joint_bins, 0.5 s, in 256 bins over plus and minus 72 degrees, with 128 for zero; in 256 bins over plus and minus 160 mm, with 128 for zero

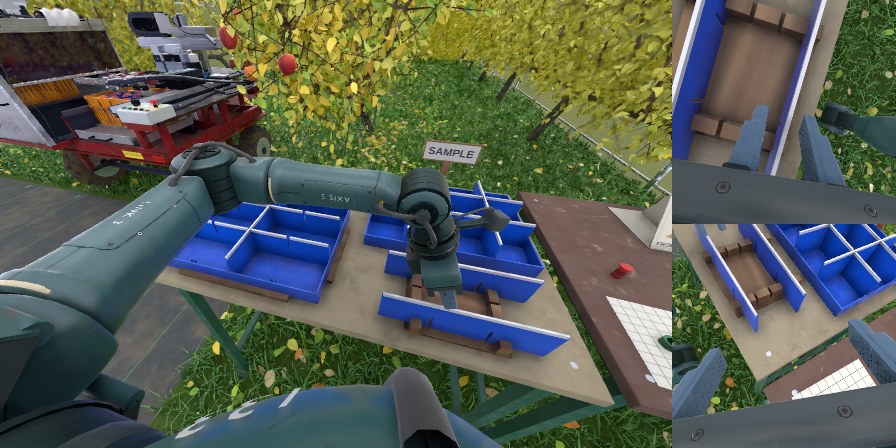R joints -12 57 56 114 -73 100 -60, 337 -418 245, 50 58 -65, 87 -37 33, 110. L joints 87 13 -88 103 -94 67 4, 387 -105 122, 3 -42 -91, -100 -8 0, 30. Torso joints 346. Base. Camera 111 22 482, 73 20 -65, 27 -96 0

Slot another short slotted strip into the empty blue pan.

128 128 128 128 128 128 128 255 126 122 127 122 129 127 121 69 128 128 128 128
